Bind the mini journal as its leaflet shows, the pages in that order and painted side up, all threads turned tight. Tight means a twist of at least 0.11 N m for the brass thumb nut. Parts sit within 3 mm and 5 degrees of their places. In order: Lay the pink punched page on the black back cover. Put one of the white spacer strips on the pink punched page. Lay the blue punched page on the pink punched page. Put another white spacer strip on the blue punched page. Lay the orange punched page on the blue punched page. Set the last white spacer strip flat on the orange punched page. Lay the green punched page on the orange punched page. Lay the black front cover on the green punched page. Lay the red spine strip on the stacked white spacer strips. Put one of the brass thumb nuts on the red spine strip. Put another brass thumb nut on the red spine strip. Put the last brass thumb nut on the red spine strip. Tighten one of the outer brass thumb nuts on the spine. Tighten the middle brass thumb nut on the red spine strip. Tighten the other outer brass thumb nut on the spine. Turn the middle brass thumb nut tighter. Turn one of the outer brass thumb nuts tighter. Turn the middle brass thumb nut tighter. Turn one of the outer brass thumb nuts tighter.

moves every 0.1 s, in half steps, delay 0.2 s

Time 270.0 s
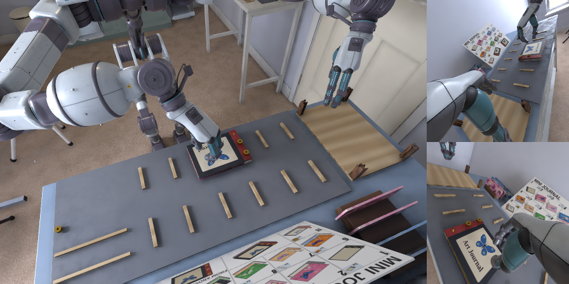C553 R487640350500600500575500433026t521535653i534581655m509581654e355604357 L594627401500600500533500594119t522514652i530370654m506370654e584596532

R399500450501522503500e415492520
R400500448501522503500e418492522
R400502448502522501500e420494526
R400500448500522500500e421494529
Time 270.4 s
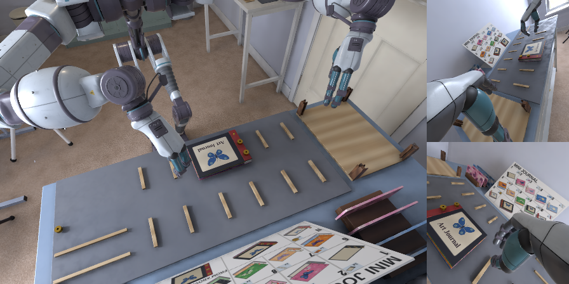C553 R466640339500600500563500422026t521535653i534581655m509581654e336603360 L594626401500600500533500594119t522514652i530370654m506370654e584597532

R398498447499522502500e424492531
R398500447499522502500e427492533
R400500448502522501500e432490534
R400502448502522501500e433492535
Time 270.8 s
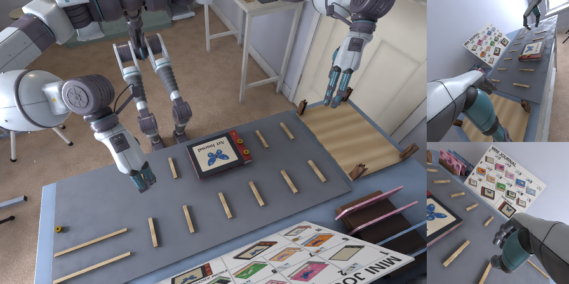C553 R444639328500600500550500413026t521535653i534581655m509581654e319602367 L594626401500600500533500594119t522514652i530370654m506370654e584597532

R400500448499522502500e438490536
R400500448499522502500e440490537
R400498448499522502500e445490536
R400500448500522500500e451488534
